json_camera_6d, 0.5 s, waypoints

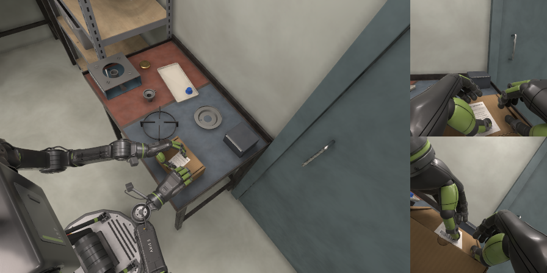R -90 148 945, 42 -14 90, 54 -75 -37, 12, tips 14 34 124, 21 62 125, 4 62 125, -12 62 121, -28 64 109. L -107 97 964, 64 60 48, -68 74 -1, 46, tips 16 -16 125, 21 -76 126, 4 -76 125, -12 -77 122, -28 -79 109. Base. Camera 997, 13 -48 -87
{"right": {"position": [-0.090, 0.148, 0.945], "rotation": [-0.726, -0.645, 0.240, 0.545, -0.752, -0.371], "gripper": 0.012, "thumb": [0.014, 0.034, 0.124], "index": [0.021, 0.062, 0.125], "middle": [0.004, 0.062, 0.125], "ring": [-0.012, 0.062, 0.121], "little": [-0.028, 0.064, 0.109]}, "left": {"position": [-0.107, 0.097, 0.964], "rotation": [0.366, 0.318, -0.875, -0.675, 0.738, -0.015], "gripper": 0.046, "thumb": [0.016, -0.016, 0.125], "index": [0.021, -0.076, 0.126], "middle": [0.004, -0.076, 0.125], "ring": [-0.012, -0.077, 0.122], "little": [-0.028, -0.079, 0.109]}, "base": [0.000, 0.000, 0.000]}

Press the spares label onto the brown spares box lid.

{"right": {"position": [-0.091, 0.149, 0.948], "rotation": [-0.727, -0.643, 0.242, 0.547, -0.754, -0.364], "gripper": 0.028, "thumb": [0.016, 0.018, 0.127], "index": [0.021, 0.061, 0.125], "middle": [0.004, 0.062, 0.125], "ring": [-0.012, 0.062, 0.121], "little": [-0.027, 0.064, 0.109]}, "left": {"position": [-0.140, 0.061, 0.964], "rotation": [0.368, 0.319, -0.874, -0.677, 0.736, -0.016], "gripper": 0.070, "thumb": [0.011, 0.000, 0.123], "index": [0.021, -0.084, 0.126], "middle": [0.004, -0.084, 0.125], "ring": [-0.012, -0.085, 0.122], "little": [-0.027, -0.086, 0.110]}, "base": [0.000, 0.000, 0.000]}
